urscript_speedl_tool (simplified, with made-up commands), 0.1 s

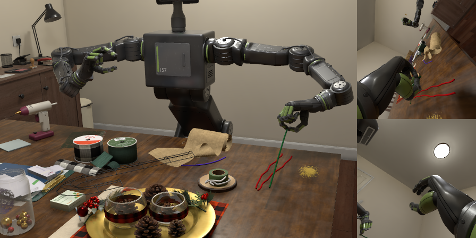R -250 254 1582, 93 0 -38, 0 -100 0, 29, tips 15 25 124, 24 69 125, 6 69 125, -10 40 66, -22 39 60. L 343 473 1376, -50 81 -29, 86 43 -27, 0, tips 17 -36 106, 19 -50 108, 7 -44 68, -10 -42 60, -21 -40 55. Camera 580, -1 29 96, 100 3 0

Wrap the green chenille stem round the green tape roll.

right: speedl(in_tool([0.000, 0.000, 0.000, 0.00, 0.00, 0.00]), a=5)
right: rq_move(177)
right: set_thumb([0.000, 0.000, 0.000])
right: set_index([0.000, 0.000, 0.000])
right: set_middle([0.000, 0.000, 0.000])
right: set_ring([0.000, 0.000, 0.000])
right: set_little([0.000, 0.000, 0.000])
left: speedl(in_tool([-0.006, -0.028, -0.010, 0.15, -0.01, -0.11]), a=5)
left: rq_move(255)
left: set_thumb([0.000, 0.000, 0.000])
left: set_index([0.000, 0.000, 0.000])
left: set_middle([0.000, 0.000, 0.000])
left: set_ring([0.000, 0.000, 0.000])
left: set_little([0.000, 0.000, 0.000])
